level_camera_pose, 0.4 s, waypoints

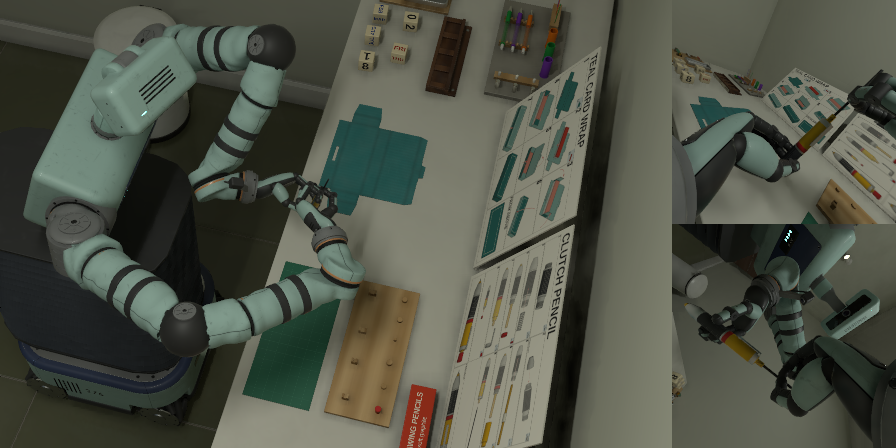R 12 1559 1072, 34 11 93, -90 -24 36, 0, tips 14 32 90, 16 43 91, 6 37 57. L -11 1657 1089, 75 26 -61, -63 1 -77, 10, tips 12 -28 104, 17 -50 105, 3 -50 104. Base. Camera 1777, 2 84 54, 100 -2 0
R503890518534511593410476536000t500500500i500500500m500500500 L497914522575526439437501423010t500500500i500500500m500500500 B500500500

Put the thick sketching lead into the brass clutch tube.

R502893519534511593410477536001t500501500i500498499m500500501 L497914522575526439437501423000t503478491i500515494m501508496
